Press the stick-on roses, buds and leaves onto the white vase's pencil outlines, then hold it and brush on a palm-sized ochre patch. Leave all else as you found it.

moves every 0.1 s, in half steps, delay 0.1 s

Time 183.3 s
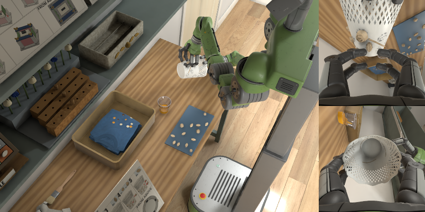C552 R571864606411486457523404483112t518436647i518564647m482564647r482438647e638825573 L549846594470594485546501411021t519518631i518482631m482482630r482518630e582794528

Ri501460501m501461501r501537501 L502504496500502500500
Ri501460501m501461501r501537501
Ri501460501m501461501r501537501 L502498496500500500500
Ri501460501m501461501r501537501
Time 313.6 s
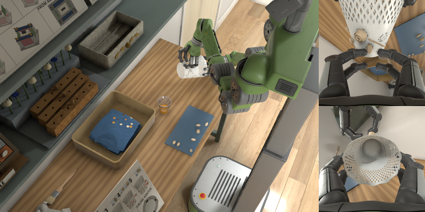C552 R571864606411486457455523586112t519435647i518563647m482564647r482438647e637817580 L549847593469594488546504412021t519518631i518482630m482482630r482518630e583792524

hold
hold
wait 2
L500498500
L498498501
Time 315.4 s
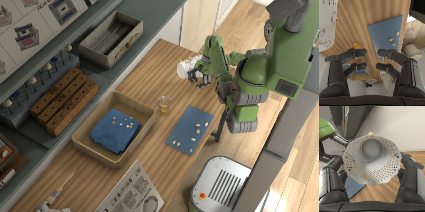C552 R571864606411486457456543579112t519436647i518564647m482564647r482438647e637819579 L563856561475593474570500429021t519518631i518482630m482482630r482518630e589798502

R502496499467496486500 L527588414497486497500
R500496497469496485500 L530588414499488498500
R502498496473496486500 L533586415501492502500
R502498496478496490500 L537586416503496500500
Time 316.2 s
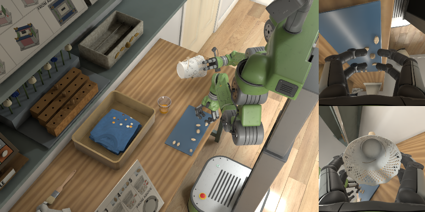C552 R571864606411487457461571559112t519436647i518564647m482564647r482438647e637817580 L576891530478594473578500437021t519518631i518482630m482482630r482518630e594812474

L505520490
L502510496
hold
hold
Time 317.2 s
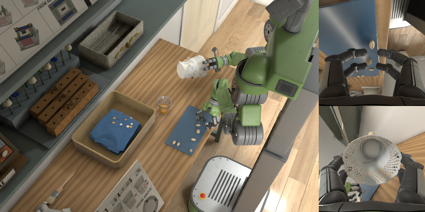C552 R571864607411486457461571559112t519436647i518564647m482564647r482438647e637817580 L577896528479594473578500438021t519518631i518482630m482482630r482518630e594814472

L500520497
L500518497
L500510497
hold
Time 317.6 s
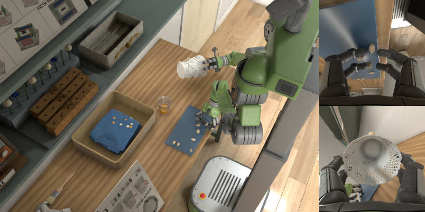C552 R571864607411486457461571559112t519436647i518564647m482564647r482438647e637817580 L577900528478594473578500437021t519518631i518482630m482482630r482518630e594815472

hold
hold
L502500499t500495500i500505500m500505500r500495500
L502502499
Lt500495500i500505500m500505500r500495500
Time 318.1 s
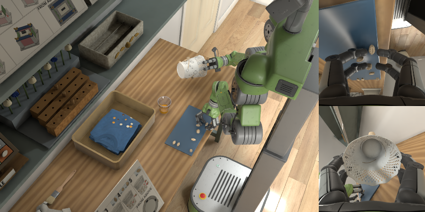C552 R571864607411486457461571559112t519436647i518564647m482564647r482438647e637817580 L577900528478594473578500437014t519515631i518485630m482485631r482515630e594816472

L500498497t500497500i500505500m500505500r500495500
Lt500499500i500502500m500505500r500495500
Lt500502500i500499500m500505500r500495500
Lm500505500r500495500
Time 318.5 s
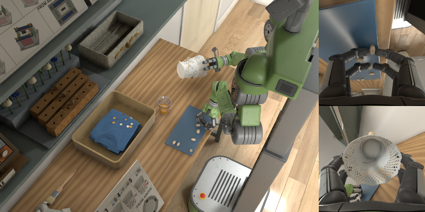C552 R571864607411486457461571559112t519436647i518564647m482564647r482438647e637817580 L577900528478594473578500437011t519514631i518487631m482491631r482509631e594816472

Lm500505500r500495500
Lt500497498i500504498m500502498r500498498
Lt500493497i500510496m500506496r500494496
Lt500494500i500505500m500503500r500497500
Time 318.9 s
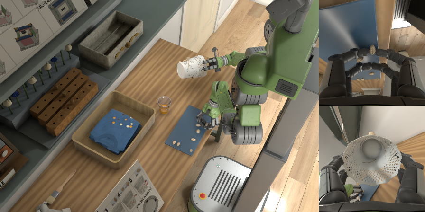C552 R571864607411486457461571559112t519436647i518564647m482564647r482438647e637817580 L577900528478594473578500437010t519514630i518488630m482493630r482507630e594816472

Lt500498500i500501500m500502500r500498500
Rt499528503i501460501m501458501r501537501 Lt500497498i500504497m500505497r500495497
Ri501460501m501458501r501537501 L500500497
Ri501460501m501458501r501537501 L500498497t500496498i500506497m500506497r500494497
Ri501460501m501458501r501537501 L500494497
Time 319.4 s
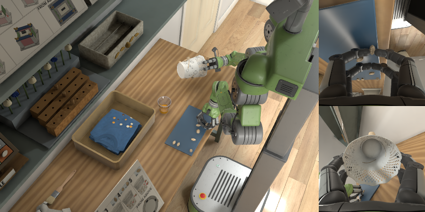C552 R571864607411486457461571559112t519436647i518564647m482564647r482438647e637817580 L577900528478594474578500437008t519512630i518488630m482494630r482506630e594815472

Ri501460501m501458501r501537501 L500490497
Ri501460501m501458501r501537501 L498480501i500507497m500507497r500493497
Ri501460501m501458501r501537501 L491456511500500500500t500495498i500508496m500508496r500492496
Ri501460501m501458501r501537501 L478430524498500501500
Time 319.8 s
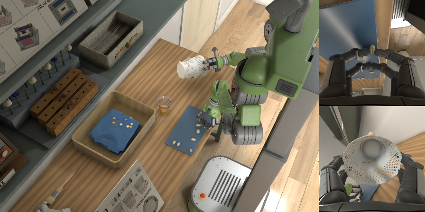C552 R571864607411486457461571559112t519436647i518564647m482564647r482438647e637817580 L577898528478594473578500437008t519512631i518488631m482494631r482506631e594815472

Ri501460501m501458501r501537501 L464414541496502501500t500494497i500509495m500509495r500491495
Ri501460501m501458501r501537501 L450410555t500493496i500510494m500510494r500490494
R499498498i501460501m501458501r501537501 L442410568496502501500t500492495i500511493m500511493r500489493
Ri501460501m501458501r501537501 L440412569497504500500
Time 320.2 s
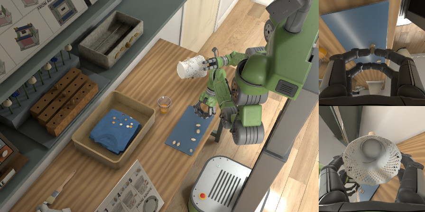C552 R571864606411486457461571559112t519436647i518564647m482564647r482438647e637817580 L570883536478593472577499436008t519512631i518489631m482494631r482506631e593810478

Ri501460501m501458501r501537501 L443412572499506498500t499491494i500513492m500513492r500487492
Ri501460501m501458501r501537501 L443414572499508498500
Ri501460501m501458501r501537501 L447412574500512497500
Ri501460501m501458501r501537501 L450414577503514497500
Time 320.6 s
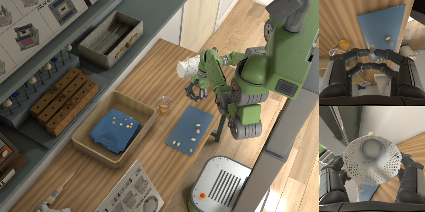C552 R571864607411486457461571559112t519436647i518564647m482564647r482438647e637817580 L556863553478593471574497433008t518512631i518489631m482494631r482505631e587800498

Ri501460501m501458501r501537501 L456416582505518496500
Ri501460501m501458501r501537501 L462420585506520498500
Ri501460501m501458501r501537501 L470426594504526499500
Ri501460501m501458501r501537501 L476436599506530500500
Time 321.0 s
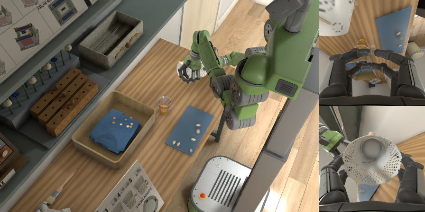C552 R571864607411486457461571559112t519436647i518564647m482564647r482438647e637817580 L547846571477594477565497424008t518512631i518489631m482494631r482505631e581791513

Ri501460501m501458501r501537501 L487460603505532503500
Ri501460501m501458501r501537501 L496488595504530505500
Ri501460501m501458501r501537501 L502510564504520505500
Ri501460501m501458501r501537501 L503520531504512505500
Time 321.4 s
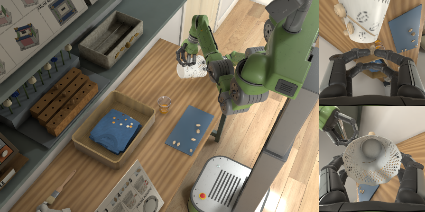C552 R571864607411486457461571559112t519436647i518564647m482564647r482438647e637817580 L545840589472594482549498413008t518512631i518489631m482494631r482505631e580786525

Ri501460501m501458501r501537501 L502520509
Ri501460501m501458501r501537501 L502510499
Ri501460501m501458501r501537501 L502502496
Ri501460501m501458501r501537501
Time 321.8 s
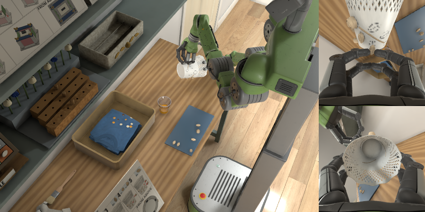C552 R571864606411486457461571559112t519436647i518564647m482564647r482438647e637817580 L544843594470594485545500411008t518512631i518489631m482494631r482505631e580787528

Ri501460501m501458501r501537501
Ri501460501m501458501r501537501
Ri501460501m501458501r501537501 L502500499t501491494i499513493
Ri501460501m501458501r501537501 L503508497500498500500
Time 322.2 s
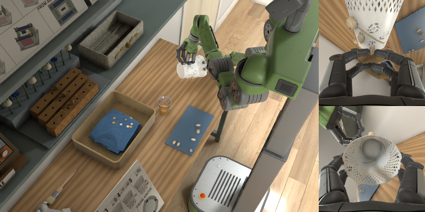C552 R571864607411486457461571559112t519436647i518564647m482564647r482438647e637817580 L545843594470594485545500411008t518512631i518489631m482494631r482505631e581787528

Ri501460501m501458501r501537501 L504518499500496500500i499513493
Ri501460501m501458501r501537501 L504518499i499513492
Ri501460501m501458501r502537501 L502510499i499513492
Ri502460501m502458501r502537501 L500502497502500499500i499514492
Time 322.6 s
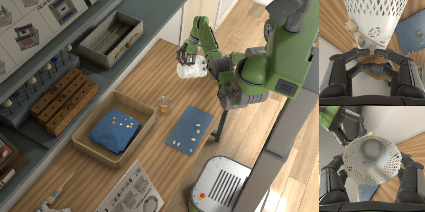C552 R571864607411486457461571559112t519436647i518564647m482564647r482438647e637817580 L545846594470594484546500411008t519512631i518488631m482494631r482505631e581788529

Ri502459501m502458501r502537501 L502500496i499514492
Ri502459501m502458501r502537501 Li499513492
Ri502460501m502458501r502537501 Li499513493
Ri502460501m502458501r502537501 Lt500493496i499510494m500510494r500490494
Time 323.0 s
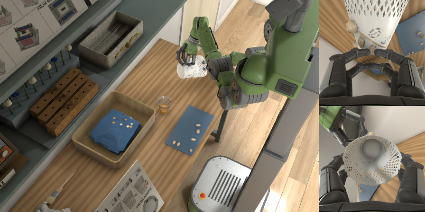C552 R571864607411486457461571559112t519436647i518564647m482564647r482438647e637817580 L545847595471594485546500411008t519512631i518488631m482494631r482505631e580788528

Ri502459501m502458501r502537501 Lt500498499i500504498m500504498r500496498
Ri502459501m502458501r502537501 L502498496t500501500i500499500m500499500r500501500
Ri502459501m502458501r502537501 Lt500502500e500508506
Ri502460501m502458501r502537501 L500498494t500503500i500498500m500498500r500502500
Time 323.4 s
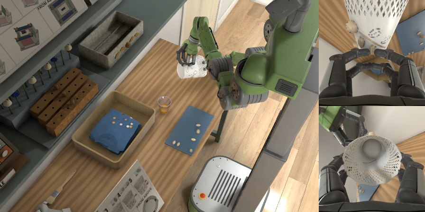C552 R571864607411486457461571559112t519436647i518564647m482564647r482438647e637817580 L545847594471594485546500411008t519512631i518488631m482493631r482507631e580788528

Ri502460501m502458501r502537501 L498490494t500503500i500497500m500498500r500502500
Ri502460501m502458501r502537501 L495484491t500505500i500494500m500493500r500507500
Ri502460501m502458501r502537501 L500488482t500505500i500494500m500490500r500510500
Ri502460501m502458501r502537501 L506498474t500503500i500497500
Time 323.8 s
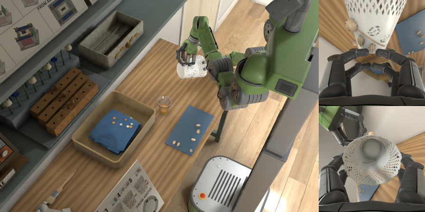C552 R571864607411486457461571559112t519436647i518564647m482564647r482438647e637817580 L545845594471594485546500411017t519517631i518484631m482489631r482511631e580789527

Ri502459501m502458501r502537501 L506502479
Ri502459501m502458501r502537501 L502504490
Ri502460501m502458501r502537501 L502506499t500499500m500499499r500501499
Ri502459501m502458501r502537501 L502508499
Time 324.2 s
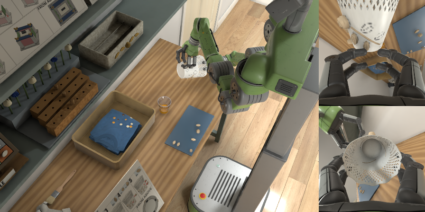C552 R571864606411486457461571559112t519436647i518564647m482564647r482438647e637817580 L545846591471594485546500411021t519519631i518482631m482482631r482518631e581790525

Ri502459501m502458501r502537501
Ri502459501m502458501r502537501 Li500499500e500506506
Ri502459501m502458501r502537501 L502494496
Ri502459501m502458501r502537501 L500490497
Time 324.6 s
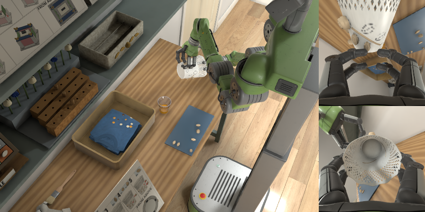C552 R571864607411487457461571559112t519436647i518564647m482564647r482438647e637817580 L545846591471594485547500411019t519518631i518483630m482482630r482518630e581791525

Ri502459501m502458501r502537501 L498492504i500499501
Ri502459501m502458501r502537501 L496498511
Ri502459501m502458501r502537501 L499506508
Ri502459501m502458501r502537501 L500508503
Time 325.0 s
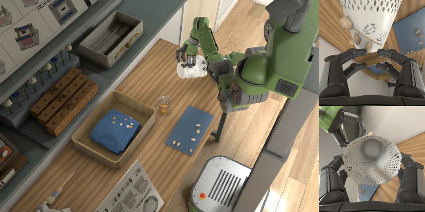C552 R571864607411486457461571559112t519436647i518564647m482564647r482438647e637817580 L545846593471594485547500411021t519518631i518482631m482482630r482518630e580789527

Ri502459501m502458501r502537501
Ri502459501m502458501r502537501 L502500496500500500500
Ri502459501m502458501r502537501
Ri502459501m502458501r502537501
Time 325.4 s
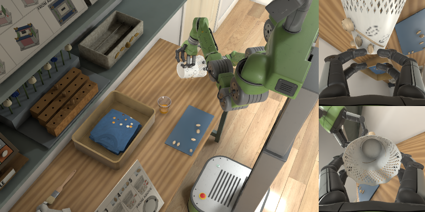C552 R571864607411486457461571559112t519436647i518564647m482564647r482438647e637817580 L545847593471594484547500411021t519518631i518482631m482482630r482518630e580790527

Ri502459501m502458501r502537501
Ri502459501m502458501r502537501
Ri502459501m502458501r502537501
Ri502459501m502458501r502537501 L502498493
Ri502459501m502458501r502537501 L505496490
Ri502459501m502458501r502537501 L505496490
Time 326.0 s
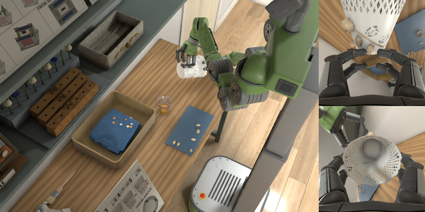C552 R571864607411486457461571559112t519436647i518564647m482564647r482438647e637817580 L545847593471594484546500411021t519518631i518482631m482482630r482518630e580790527

Ri502459501m502458501r502537501
Ri502459501m502458501r502537501
Ri502459501m502458501r502537501
Ri502459501m502458501r502537501
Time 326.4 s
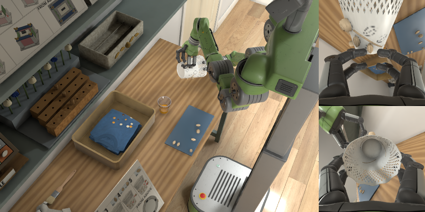C552 R571864607411486457461571559112t519436647i518564647m482564647r482438647e637817580 L545847592471594484546500411021t519518631i518482631m482482630r482518630e581790526

Ri502459501m502458501r502537501
Ri502459501m502458501r502537501
Ri502459501m502458501r502537501
Ri502459501m502458501r502537501
Ri502459501m502458501r502537501 L500492497
Ri502459501m502458501r502537501 L500486500501500502500
Ri502459501m502458501r502537501 L501490502504494505500
Ri502459501m502458501r502537501 L506500500507488505500
